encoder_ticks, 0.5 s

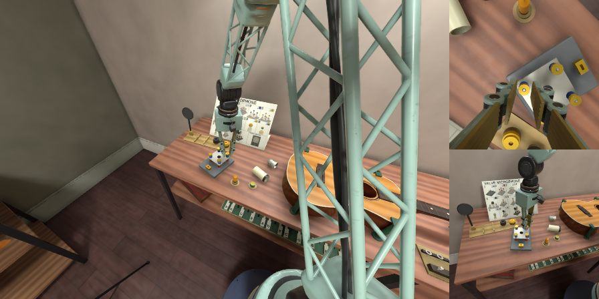R joints -12 29 117 0 34 -170, 670 139 90, 0 0 -100, -4 100 0, 27. Torso joints 17. Base. Head -5 42. Camera 63 203 653, 74 -6 -67, -8 -100 0
1909,2377,3378,2050,2438,111,27,17,0,0,2048,1996,2526

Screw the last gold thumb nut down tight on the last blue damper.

1909,2377,3378,2050,2438,114,0,17,0,0,2048,1996,2526
